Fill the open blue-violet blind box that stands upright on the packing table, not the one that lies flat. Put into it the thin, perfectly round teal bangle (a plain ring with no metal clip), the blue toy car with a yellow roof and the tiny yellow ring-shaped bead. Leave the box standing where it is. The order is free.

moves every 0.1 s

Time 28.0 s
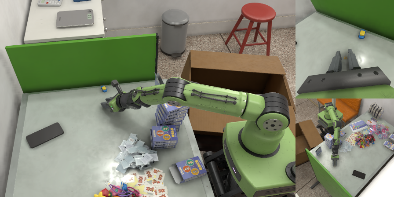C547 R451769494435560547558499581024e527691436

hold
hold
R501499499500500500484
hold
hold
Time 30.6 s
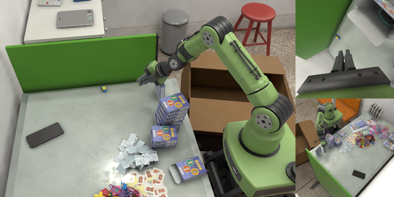C547 R494739501432570520560570461009e558646463

R537478512468516504500
R537479512467517502500
R537483512467517500500
R536490513468516497500
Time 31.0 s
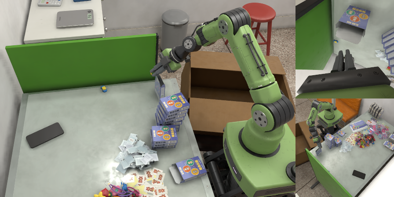C547 R507731505433574504546546424009e573642470

R533497514469515494500
R526504513473512493500
R520509510479509493500
R513509506487506494500
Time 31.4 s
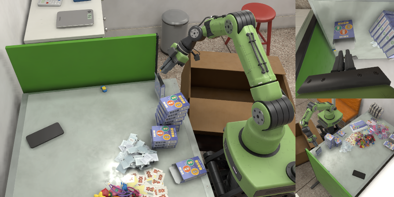C547 R519734512441579484532505405009e581649480

R507506504492504496500
R503502501
hold
hold
hold
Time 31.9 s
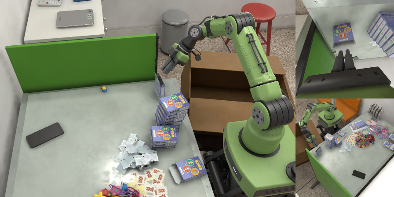C547 R520735512442580482530500405009e583652482

hold
R500499498
hold
R500498499
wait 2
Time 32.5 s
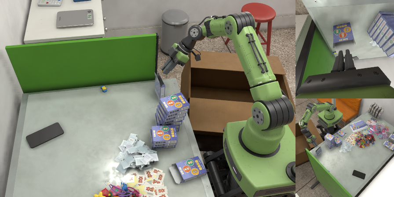C547 R520735512442580482530500405009e582652482

R500504499
R499509498500500499500
R499516498
R499520499
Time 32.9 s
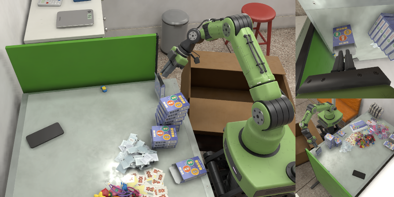C547 R519740512443580482530500405009e581654483

R500518499
R501514499
R501509499
R501505499500500500509
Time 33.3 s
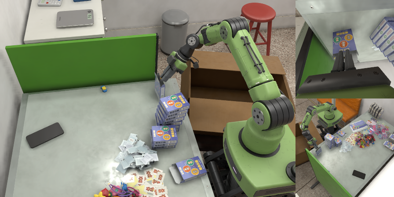C547 R519746512443580482530500405009e580659484

hold
R501500499
hold
hold
